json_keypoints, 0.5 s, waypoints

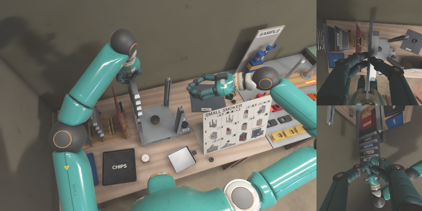R 419 -202 552, 44 75 -49, -87 50 -1, 6, tips 0 -12 145, 12 11 146, -12 11 147. L 550 12 522, 25 1 -97, 1 -100 -1, 0, tips 0 8 144, 12 -8 146, -12 -8 146. Base. Camera 66 34 1109, 49 -15 -86, -28 -96 1
{"right": {"points": [366.6, -292.1, 610.9, 430.1, -208.3, 551.7, 407.8, -195.5, 551.6], "thumb": [0.0, -12.1, 145.2], "index": [11.5, 10.7, 146.4], "middle": [-11.5, 10.7, 146.8]}, "left": {"points": [520.2, 10.3, 637.9, 549.8, 1.8, 521.5, 549.6, 21.8, 521.7], "thumb": [0.0, 7.9, 144.3], "index": [11.5, -8.4, 145.7], "middle": [-11.5, -8.4, 145.8]}, "base": [0.0, 0.0, 0.000]}

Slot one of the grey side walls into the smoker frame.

{"right": {"points": [366.0, -291.4, 611.2, 429.5, -207.6, 552.0, 407.3, -194.8, 551.8], "index": [11.5, 10.9, 146.3], "middle": [-11.5, 10.6, 146.9]}, "left": {"points": [520.8, 11.2, 480.0, 550.4, 1.6, 363.6, 550.2, 21.6, 363.6], "thumb": [0.0, -22.0, 124.1], "index": [11.5, 16.2, 132.1], "middle": [-11.5, 16.3, 132.1]}}
